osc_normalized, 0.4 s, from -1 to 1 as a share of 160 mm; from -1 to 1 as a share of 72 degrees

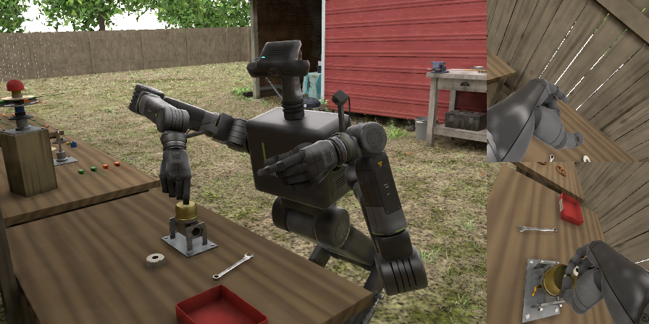R 444 -44 973, 1 0 -100, 59 81 0, 0, tips 18 36 106, 19 56 108, 6 45 63, -10 42 56, -22 42 51. L 446 242 1123, 54 -80 -27, -84 -55 -5, 41, tips 15 -8 125, 15 -85 126, 6 -44 74, -10 -40 66, -21 -39 59. Base. Camera 1068 800 1378, -68 -68 -28, -70 71 -4

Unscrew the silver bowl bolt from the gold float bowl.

[0.001, 0.009, 0.000, 0.003, 0.006, 0.567, 0.99, 0.000, 0.000, 0.000, 0.000, 0.000, 0.000, 0.000, 0.000, 0.000, 0.000, 0.000, 0.000, 0.000, 0.000, 0.000, 0.000, -0.002, 0.001, 0.000, 0.000, 0.000, 0.14, 0.000, 0.000, 0.000, 0.000, 0.000, 0.000, 0.000, 0.000, 0.000, 0.000, 0.000, 0.000, 0.000, 0.000, 0.000, 0.000, 0.000, 0.000]
